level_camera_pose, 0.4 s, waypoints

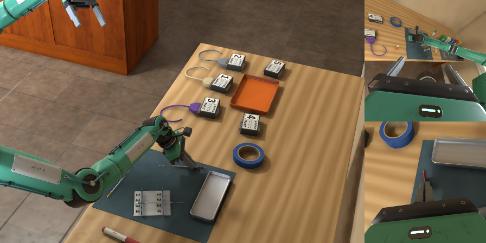R 56 1294 1306, 61 79 -3, -6 0 -100, 3. L -299 879 1568, 47 57 -68, -58 -38 -72, 110. Camera 1312, 1 64 77, 100 -2 0
R514823577561579497494500400003 L425720642547557432442462428110

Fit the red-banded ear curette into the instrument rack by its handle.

R514817576561579497494500400000
